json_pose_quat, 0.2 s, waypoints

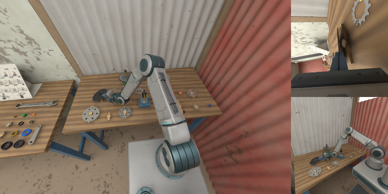R 574 415 50, 51 78 -36, -15 -34 -93, 1. Base. Head -7 52. Camera -2 142 731, 61 -7 -79, -12 -99 0
{"arm": {"position": [0.574, 0.415, 0.050], "rotation": [0.536, -0.798, 0.211, -0.178], "gripper": 0.001}, "base": [0.000, 0.000, 0.000], "head": [-0.119, 0.914]}

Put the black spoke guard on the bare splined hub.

{"arm": {"position": [0.573, 0.411, 0.086], "rotation": [0.543, -0.795, 0.206, -0.174], "gripper": 0.000}}
